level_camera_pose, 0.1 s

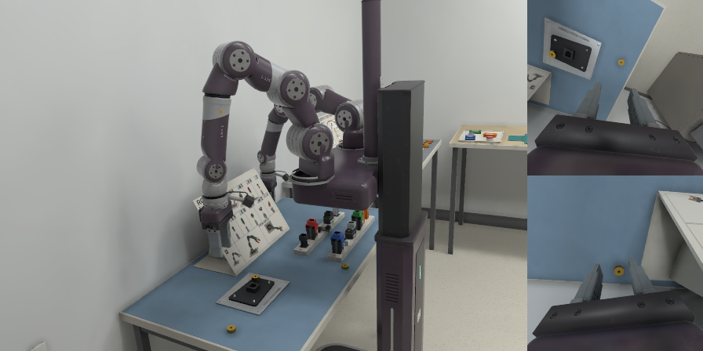R -24 684 1830, 0 100 0, -27 0 -96, 48. L -155 512 1065, 0 100 1, -31 1 -95, 48. Base. Camera 762, -2 29 96, 100 8 0
R494671707500600500473500404048 L461628516500600501469501405048 B500500500

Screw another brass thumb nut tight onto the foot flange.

R493672708
